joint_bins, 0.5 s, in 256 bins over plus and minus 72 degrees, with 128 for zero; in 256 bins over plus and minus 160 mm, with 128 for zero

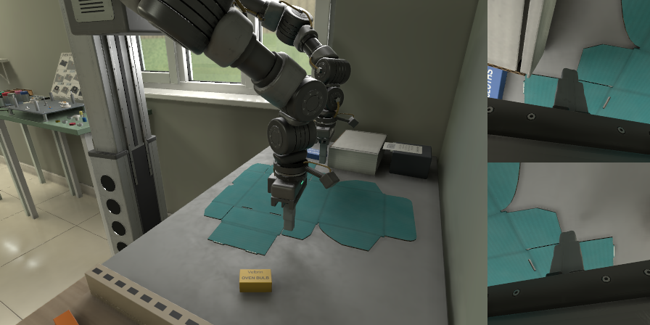R joints 66 20 -112 67 -53 -10 -38, 519 -215 846, 1 1 -100, -7 -100 -1, 0. L joints 65 13 -110 56 -56 -7 -49, 545 187 844, 0 0 -100, -7 -100 0, 0. Torso joints 946. Base. Camera 625 -751 1224, -34 86 -39, 94 35 -3

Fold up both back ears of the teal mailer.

122 123 126 113 134 132 121 0 122 121 125 110 134 134 121 0 128 128 128 128
